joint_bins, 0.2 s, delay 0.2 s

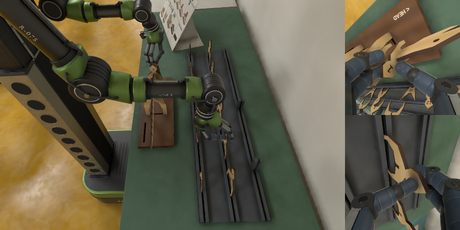R joints -2 12 73 -10 -95 2, 584 -247 101, 50 -15 -85, 87 9 49, 0, tips 0 11 133, 12 23 150, -12 23 151. L joints -1 -26 115 -8 -70 -118, 327 167 131, -4 -45 -89, 57 72 -39, 13, tips 0 -1 140, 12 -32 147, -12 -29 147. Torso joints 817. Base. Camera 451 -653 810, -6 59 -80, 100 0 -7

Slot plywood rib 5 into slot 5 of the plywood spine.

128 126 141 128 117 126 0 128 128 128 128 128 128 128 128 128 129 127 140 129 117 126 26 128 128 128 128 128 128 128 128 128 128 128 128 128
